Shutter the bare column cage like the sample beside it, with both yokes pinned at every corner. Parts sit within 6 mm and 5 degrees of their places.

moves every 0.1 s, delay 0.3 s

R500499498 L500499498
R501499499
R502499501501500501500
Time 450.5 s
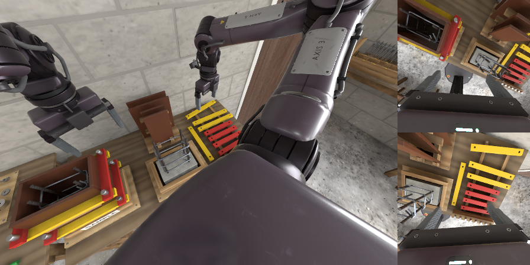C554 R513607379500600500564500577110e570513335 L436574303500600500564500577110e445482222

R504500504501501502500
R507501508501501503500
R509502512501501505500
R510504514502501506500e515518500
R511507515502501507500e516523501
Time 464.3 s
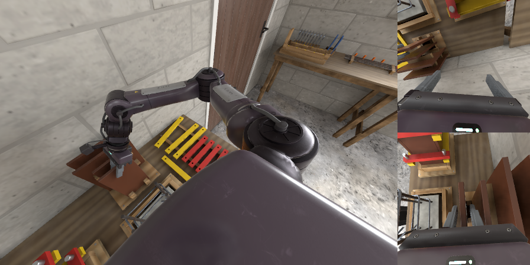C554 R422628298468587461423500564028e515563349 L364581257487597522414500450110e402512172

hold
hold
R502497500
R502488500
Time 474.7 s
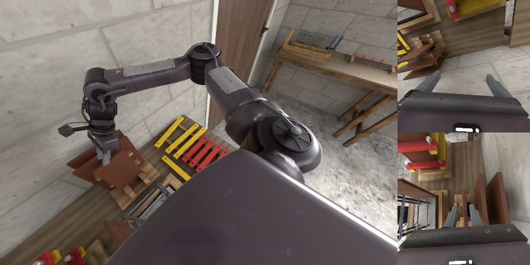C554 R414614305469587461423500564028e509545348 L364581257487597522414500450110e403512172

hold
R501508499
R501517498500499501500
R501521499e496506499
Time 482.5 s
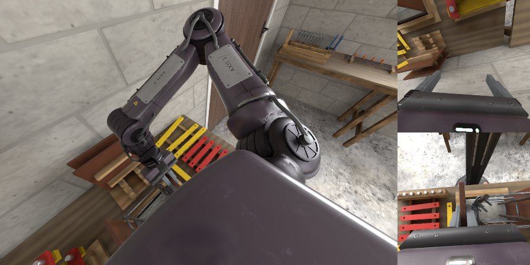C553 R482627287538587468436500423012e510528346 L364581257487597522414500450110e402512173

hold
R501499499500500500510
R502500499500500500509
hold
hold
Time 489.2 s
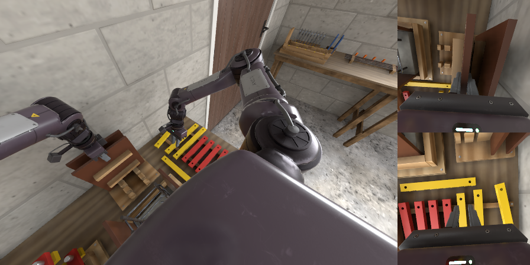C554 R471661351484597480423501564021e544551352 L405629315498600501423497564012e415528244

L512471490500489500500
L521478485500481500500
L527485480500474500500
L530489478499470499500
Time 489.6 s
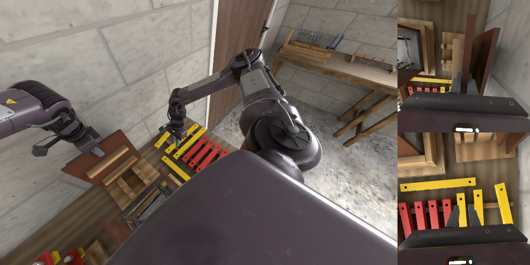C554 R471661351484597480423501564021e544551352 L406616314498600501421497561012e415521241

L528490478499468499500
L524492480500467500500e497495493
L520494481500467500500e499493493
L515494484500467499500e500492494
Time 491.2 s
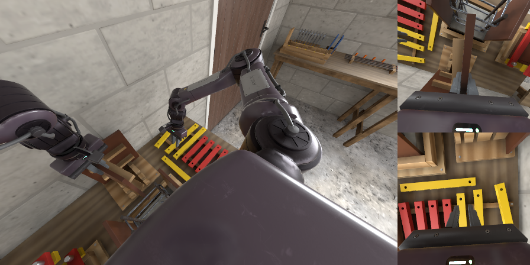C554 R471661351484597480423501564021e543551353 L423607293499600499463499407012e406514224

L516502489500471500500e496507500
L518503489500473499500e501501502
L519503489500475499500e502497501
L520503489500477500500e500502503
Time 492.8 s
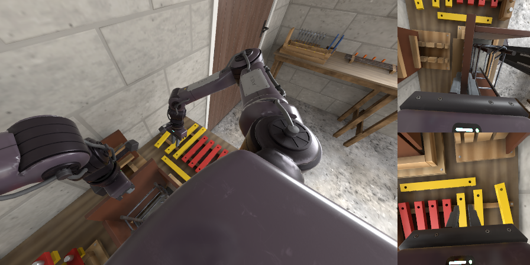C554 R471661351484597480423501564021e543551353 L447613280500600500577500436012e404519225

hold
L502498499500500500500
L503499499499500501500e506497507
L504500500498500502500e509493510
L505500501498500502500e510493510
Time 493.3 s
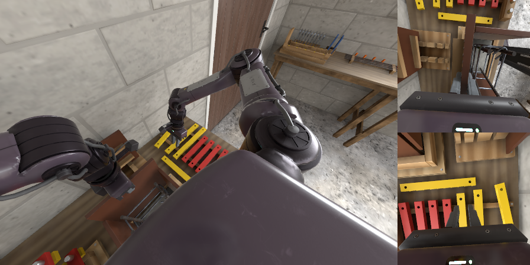C554 R471661351484597480423501564021e543551353 L447614280500600500577500436012e404520225

L505499501e509495509
L505499500499500501500e509496509
L504500500498500502500e509496510
L503501498498500501500e507499508
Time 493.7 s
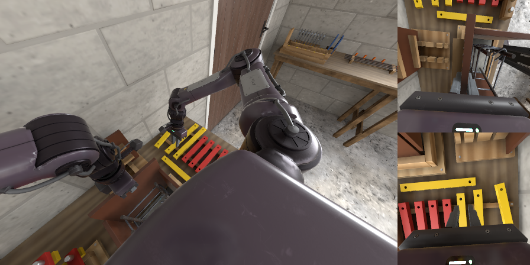C554 R471661351484597480423500564021e543551353 L448614281498600497577500436012e407518229

L503500497498500498500e502501503
L502501497e500503502
L503503497e500504503
L503504498e500505504
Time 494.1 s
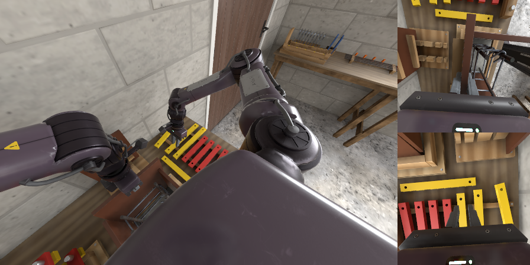C554 R471661351484597480423501564021e543551353 L450615282496600494577499436012e410516232

L504503499e501505505
L504502500e502504505
L505502501e502504505
L504502500e501505504
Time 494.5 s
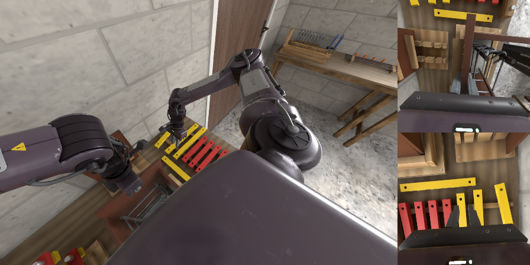C554 R471661351484597480423501564021e543551353 L450617282497600494577499436012e410517233

L502503498e500505502
L501503497e497505499
L500503495499500497500e495505497
L500502494500500496500e494504495
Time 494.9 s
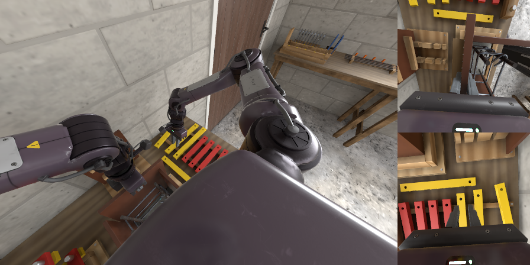C554 R471661351484597480423501564021e543551353 L451619283496600494577499436012e411518235

L500502494
L500502494500500497500
L499502494500500497500
L499502494
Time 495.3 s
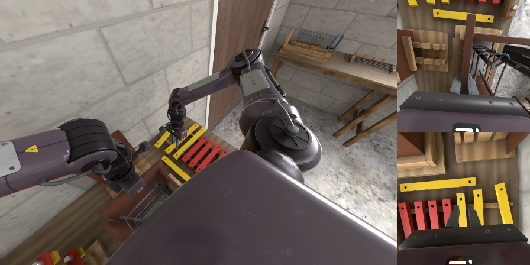C554 R471661351484597480423501564021e543551353 L451621282497600495577499436012e410519233

L499503494500500497500
L499503494
L499502494500500498500
L499502494
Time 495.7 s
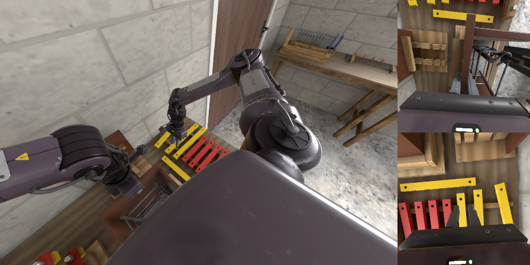C554 R471661351484597480423501564021e543551353 L450622281499600497577499436012e408520231

L499503495
L500503496499500499500
L501504496500500500500
L501504497
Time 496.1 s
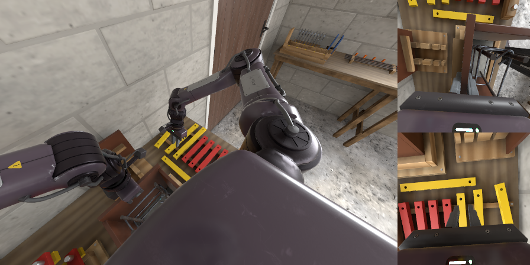C554 R471661351484597480423501564021e543551353 L449624280500600500577499436012e405522229

L501504497
L501504498
L501504498
L500502498
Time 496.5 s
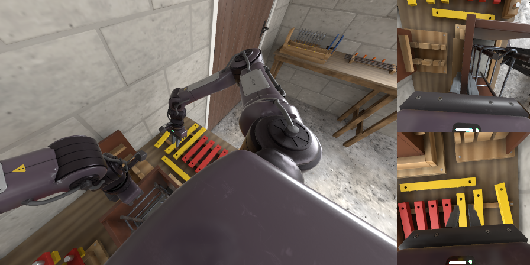C554 R471661351484597480423501564021e543551353 L449627279500600500577500436012e405523229

L501501497
L501501498
hold
hold
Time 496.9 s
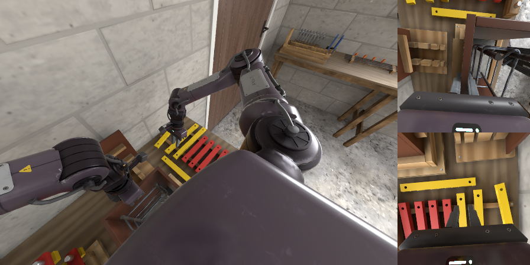C554 R471661351484597480423500564021e543551353 L449628279500600500577500436012e405524230

L500498499500500500500
hold
hold
hold
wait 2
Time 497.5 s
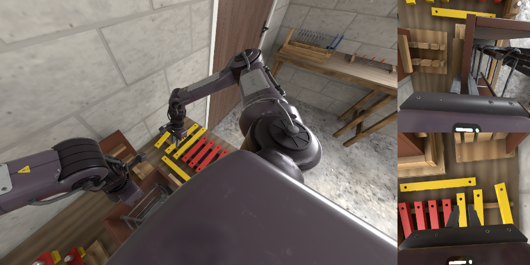C554 R471661351484597480423501564021e543551353 L448628279500600500577500436012e405524230

hold
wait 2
L500499498500500500510
L500499498500500500509
hold
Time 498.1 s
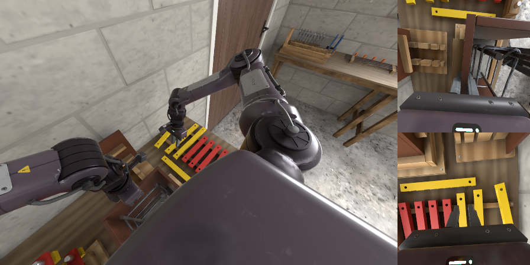C554 R471661351484597480423501564021e543551353 L448628279500600500577500436012e405524230

hold
hold
hold
L501496499
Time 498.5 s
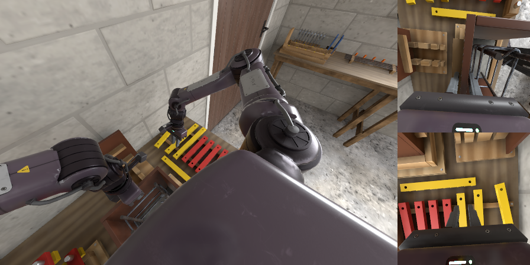C554 R471661351484597480423500564021e543551353 L448628279500600500577500436021e404524230

L501488498
L501480498
L501476499
L499475500
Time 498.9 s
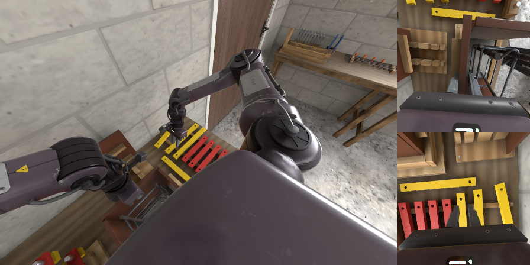C554 R471661351484597480423501564021e543551353 L449627279501600500577500436021e405524230

L494476504
L485480512503500498507
L473486523506500495500e492498483
L462491532509500493500e490504483
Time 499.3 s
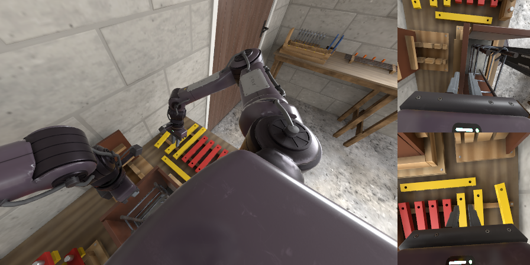C554 R471661352484597480423500564021e543551353 L448617280500600500577500436021e405519227

L457495537510500493500e490509487
L455498539510500493500e491513493
L455499539511500493500e493515498
L456501539511500493500e495516503
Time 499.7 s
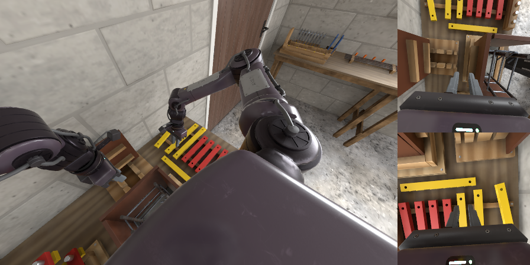C554 R471661352484597480423500564021e543551353 L435611292508599510577500436028e402518220

L456503538511500492500e497518509
L457504537510500493500
L461504534509500494500
L469504527508500495500
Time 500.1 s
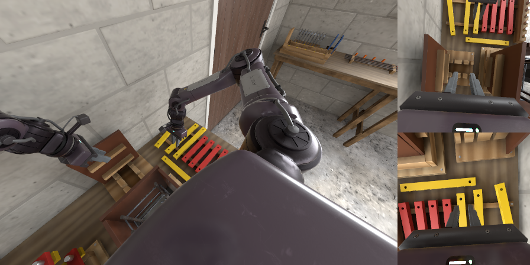C554 R471661352484597480423500564021e543551353 L415611310520595525577501436028e399523218

L479503518506499496500
L488501511504499498500
L494500506503500499500
L497499502
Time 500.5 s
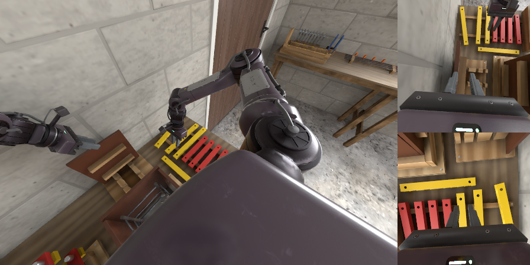C554 R471661351484597480423501564021e544551353 L399613323528589536577502436028e399531224

L499500500
hold
hold
hold
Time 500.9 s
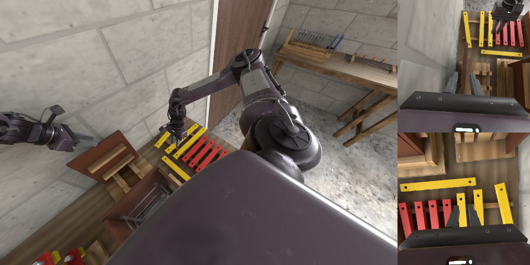C554 R471661351484597480423500564021e544551353 L396614326530587539577503436028e400534226

hold
L501508498
L501517498501499499500
L501522498
L500522498
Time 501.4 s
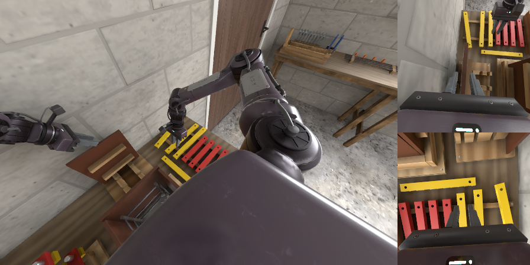C554 R471661351484597480423500564021e544551353 L396614327530587539577503436028e400534227

L500520498
L500516498
L501512498
L501508498500500500472
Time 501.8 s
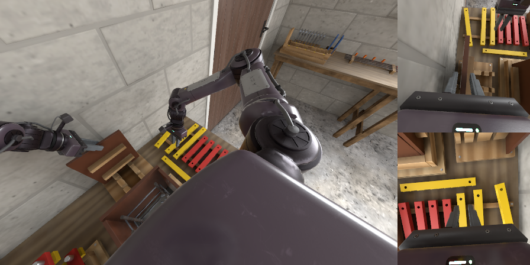C554 R471661351484597480423501564021e544551353 L396624327530587540577502437028e399540227

L500504498
L500501498
hold
hold
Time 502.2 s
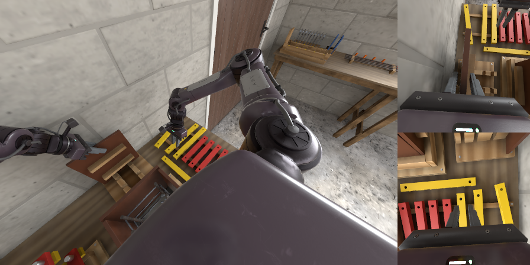C554 R471661351484597480423500564021e544551353 L396629327530587540577502437028e399543228

hold
L501497498
L501489498
L501478498
L501470498e501485500
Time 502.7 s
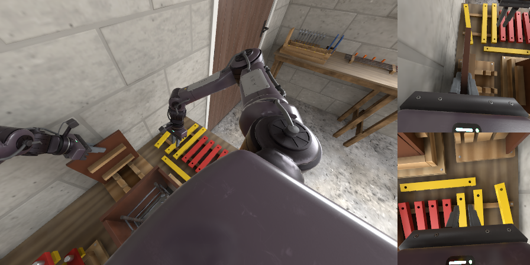C554 R471661351484597480423500564021e544551353 L396629327530587540577502436012e400543228

L503469497e502481499
L504466495500501499500e502482498
L506462493500503499500
L513456490500507500500
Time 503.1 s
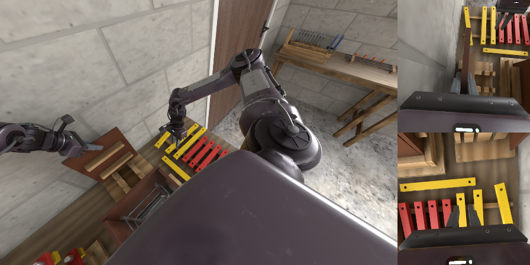C554 R471661351484597480423501564021e544551352 L397623326530587540577502437012e400539227

L522451485500510500500
L527448482501511500500
L528448480501512499500
L528449479500513499500
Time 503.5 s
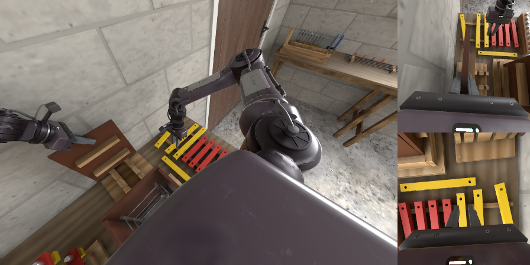C554 R471661351484597480423501564021e544551352 L400607324533587537574501433012e400530224

L529450479500513500500e511471491
L530451479500513500500e512471490
L531452477500513499500e513473491
L533454475500514499500
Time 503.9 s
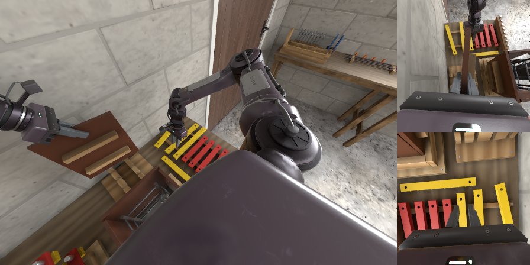C554 R471661351484597480423500564021e544551353 L411585316539587531561501421012e401518218

L535457473501515500500
L538461471501515500500
L540465469500515499500
L538471469500515499500
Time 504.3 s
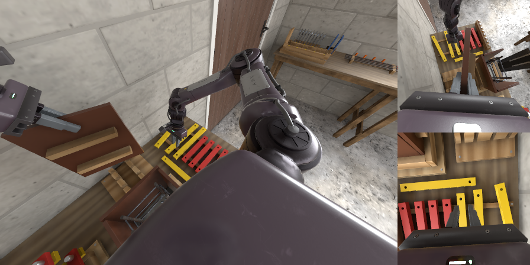C554 R471661351484597480423501564021e544551353 L425565307545587522544500410012e407505212

L535476472500514500500
L527483478500511500500
L519489484500507500500
L511493490500504499500
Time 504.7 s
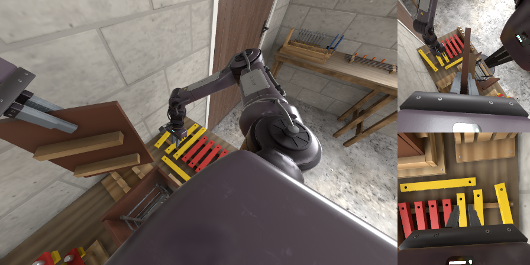C554 R471661351484597480423500564021e543551353 L441550295549586511522500402012e411498206

L506496494500502499500
L502497496500501500500
hold
hold
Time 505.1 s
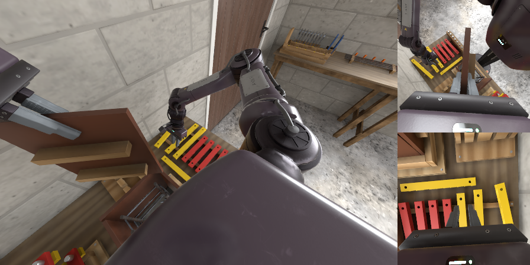C554 R471661352484597480423500564021e543551353 L450546288550586505510500401012e413495203

hold
B499499502
B497496510
B495492522
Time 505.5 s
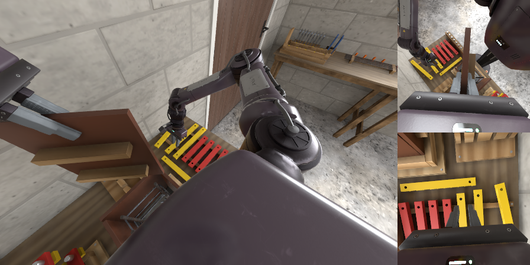C554 R471661351484597480423501564021e543551353 L451545287550587504509499400012e413495203

B492487533
B490483543
B488479552
B486476560
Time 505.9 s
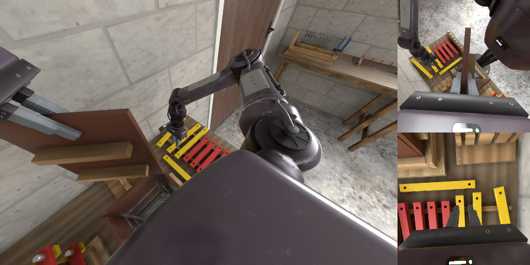C554 R471661352484597480423501564021e545551352 L451545287550586504509499400012e413495204

B484474567
B484472572
B483470575
B483469576
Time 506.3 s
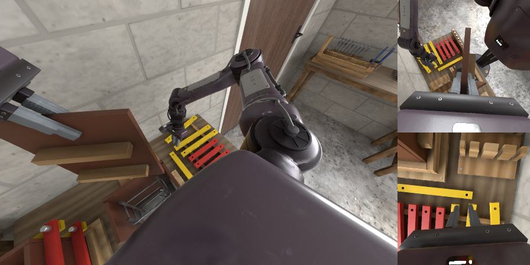C554 R471661352484597480423500564021e545551352 L451545287550587504509499400012e411495205

B483469576
B484470575
B484472571
B485474566
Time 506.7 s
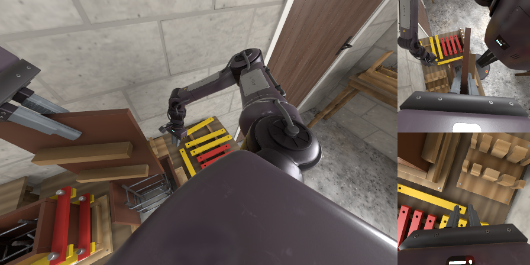C554 R471661352484597480423501564021e545551352 L451545288550586504509500400012e411495206

B486477559
B488480551
B490484542
B493487533
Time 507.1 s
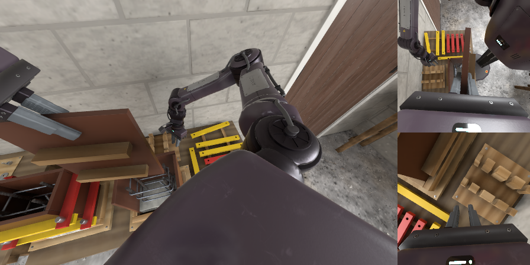C554 R471661352484597480423501564021e544551352 L451545287550587504509499400012e411495205

B495492522
B497496510
hold
hold
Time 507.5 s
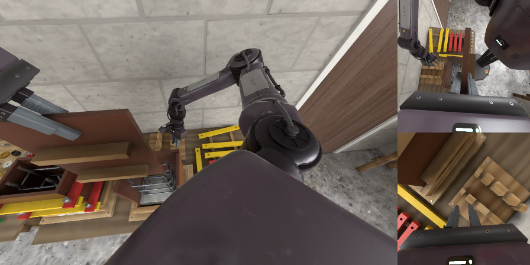C554 R470661352484597480423501564021e543551353 L451545287550587504509499400012e412495204

hold
hold
hold
L501503485
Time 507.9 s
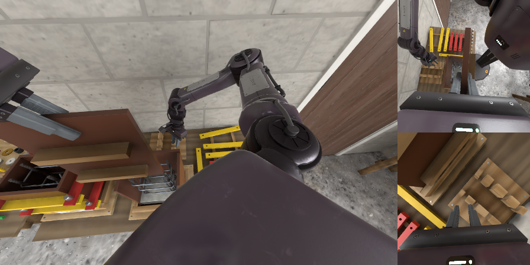C554 R471661352484597480423501564021e543551353 L451545287550586504509499400012e413495203

L501509472
L503521462
L505534460
L508546469
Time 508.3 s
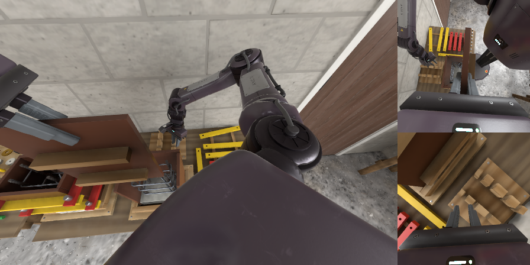C554 R471661351484597480423501564021e543551352 L451547283550587504510500400012e411496200

L510553482499501500500e484524493
L512556493e488520505
L512556500499501500500e489519515
L512556505e490519523
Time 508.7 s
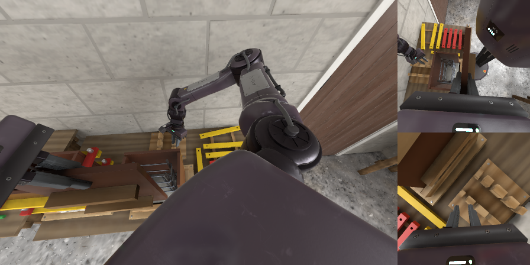C553 R471660352484597480423500564021e544551354 L454564271550586505510500400012e402507190

L511555508e492519529
L511553510e495519533
L509548511e497519532
L507537509e499516526
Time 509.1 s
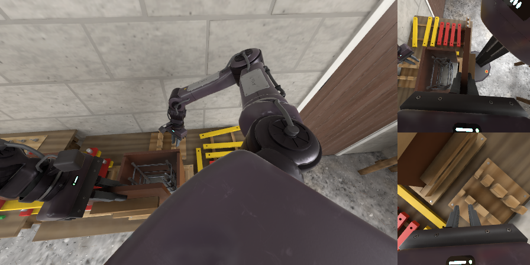C554 R471661352484597480423500564021e543551353 L459590271550586504508500400012e396517194

L505524507e500512519
L503513503e500507511
L501506501e501503507
Le501500503
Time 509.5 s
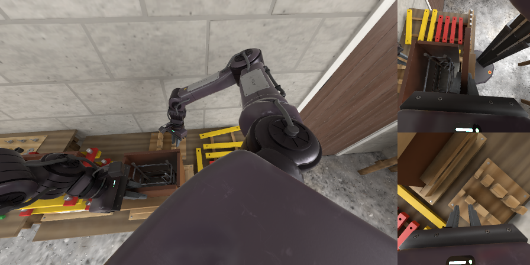C554 R471661351484597480423501564021e543551353 L463610276550586504508499400012e395525207

hold
hold
hold
hold
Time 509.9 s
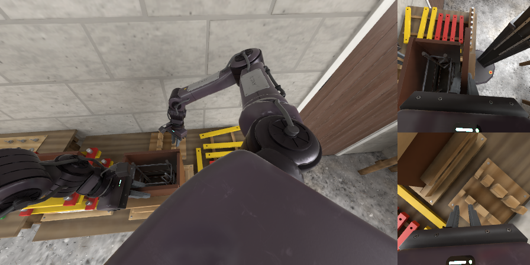C554 R471661352484597480423500564021e543551353 L463613277550586504508499400012e395527210

L499499499501500500500
L497499499501500499500
L496499499501500498500
L495499500500500497500
L495500501500500497500
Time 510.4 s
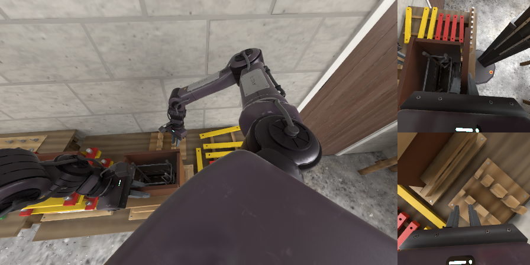C554 R471660352484597480423500564021e543551353 L463613277550586504508500400012e395527210

L496500501501500498500
L498500500502500499500
L499500501503500500500
L499501500503500500500
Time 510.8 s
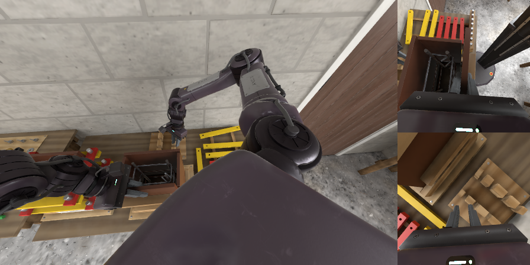C554 R471660352484597480423501564021e544551353 L461614278554584505508500400012e394528208

L499503500
L498504501
L497503500
L496502500
